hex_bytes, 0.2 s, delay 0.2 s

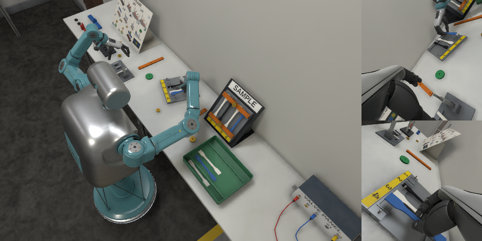R 18 1218 1043, 2 100 -5, -28 5 96, 7, tips 16 36 124, 21 57 125, 4 59 125. L -387 1109 1219, 0 100 0, -96 0 -28, 96, tips 15 12 123, 21 -106 124, 4 -106 125. Base. Camera 1281, 0 83 56, 100 0 0

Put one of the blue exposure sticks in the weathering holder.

7F38098068808837FAFFF800800800800800800800800800800800800800800800000800800800800800800800800800800800800
